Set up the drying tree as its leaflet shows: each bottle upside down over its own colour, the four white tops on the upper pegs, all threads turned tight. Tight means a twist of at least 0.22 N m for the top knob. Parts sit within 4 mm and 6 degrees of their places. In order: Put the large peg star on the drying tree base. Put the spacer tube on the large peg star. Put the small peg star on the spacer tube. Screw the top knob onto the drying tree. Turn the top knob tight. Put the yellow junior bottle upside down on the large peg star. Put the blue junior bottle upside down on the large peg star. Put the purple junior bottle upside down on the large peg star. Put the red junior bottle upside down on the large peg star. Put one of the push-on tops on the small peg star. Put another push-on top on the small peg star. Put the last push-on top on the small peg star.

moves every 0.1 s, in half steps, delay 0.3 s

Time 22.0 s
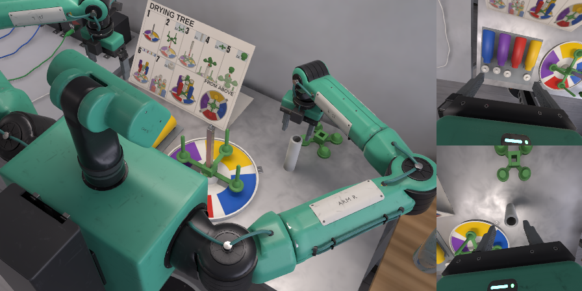C551 R568744457500600500585500447062e604682372 L433718489500600500585500447110e341671475

R503550497
R500532497e498510504
R499514498
R499502498
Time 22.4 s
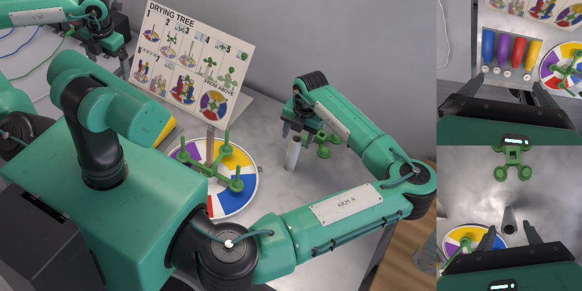C551 R569753457500600500585500447062e604686371 L433718489500600500585500447110e341671475

hold
R500498497500500500460
R500498497500500500460
R500498497500500500460
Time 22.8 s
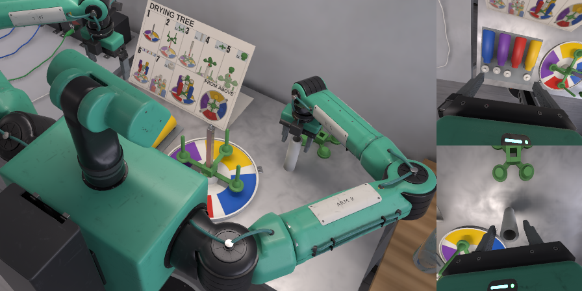C551 R569757457500600500585500447062e604688372 L433718489500600500585500447110e341671475

R500498497500500500465
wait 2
R500484497
R499466498
R490440498
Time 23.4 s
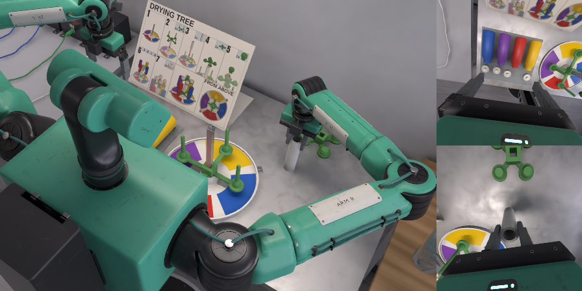C551 R569757457500600500585500447035e604688372 L433718489500600500585500447110e341671475

R477422493
R456414490
R437416486
R428418484
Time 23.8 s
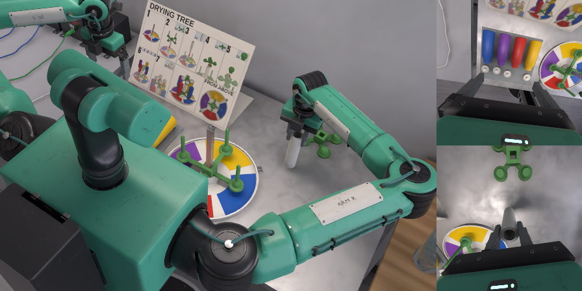C551 R569750457500600500585500447035e604685372 L433718489500600500585500447110e341671475

R425420484e483454524
R422418483
R422418483500502500500
R425422484
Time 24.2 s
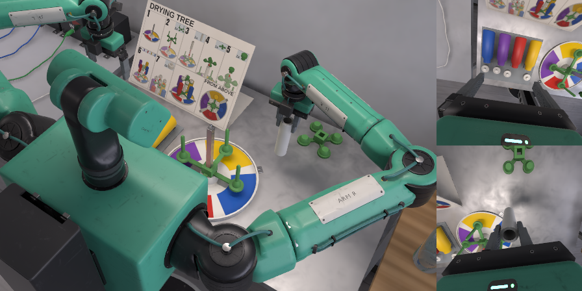C551 R557732454500600500585500447035e602677374 L433718489500600500585500447110e341671475

R425420484
R424420482e469448528
R422420483
R424420482
